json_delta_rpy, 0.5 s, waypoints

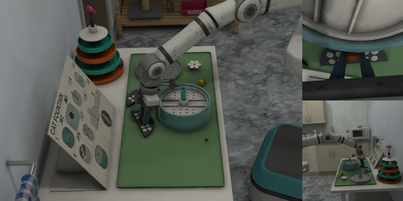R 570 604 28, 14 15 -98, -71 70 0, 26. Camera -81 1809 1241, 35 -69 -64, -91 -42 -5

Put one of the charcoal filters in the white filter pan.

{"arm": {"position": {"x": -1.6, "y": -1.4, "z": 46.2}, "rotation": {"roll": 0.1, "pitch": 0.0, "yaw": -7.4}, "grip": 0.00}}
